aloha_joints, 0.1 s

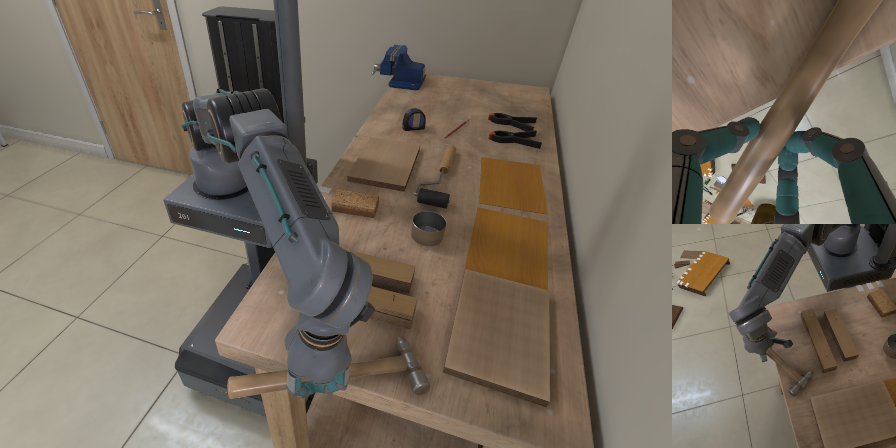R joints -45 62 45 -33 96 -14, 524 446 915, -4 -14 -99, 85 52 -11, 16, tips 0 -32 146, 7 6 143, -2 6 145. Torso joints 506. Camera 823 595 1502, -73 -26 -63, -34 94 0
[-0.793, 1.086, 0.781, -0.581, 1.681, -0.250, 0.11, 0.000, -0.032, 0.146, 0.007, 0.006, 0.143, -0.002, 0.006, 0.145, 0.506]

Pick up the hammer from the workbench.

[-0.763, 1.224, 0.517, -0.577, 1.819, -0.528, 0.19, 0.000, 0.003, 0.128, -0.024, -0.013, 0.114, 0.029, -0.017, 0.108, 0.506]
